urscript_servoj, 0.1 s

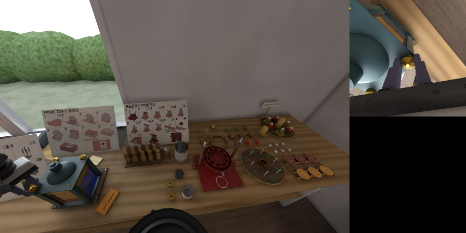R joints -109 95 86 90 85 94 140, 487 496 195, 0 0 -100, -85 52 0, 24. Torso joints 674. Base. Head -7 39. Camera 255 -11 677, 77 -9 -63, -12 -99 0
servoj([-1.8994, 1.6607, 1.4978, 1.5737, 1.4789, 1.6448, 2.4420])
rq_move(200)
set_torso([0.674])
set_base([0.000, 0.000, 0.0000])
set_head([-0.1219, 0.6794])

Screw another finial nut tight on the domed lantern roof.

servoj([-1.8986, 1.6521, 1.4917, 1.5741, 1.4881, 1.6514, 2.8289])
rq_move(174)
set_head([-0.1237, 0.6792])
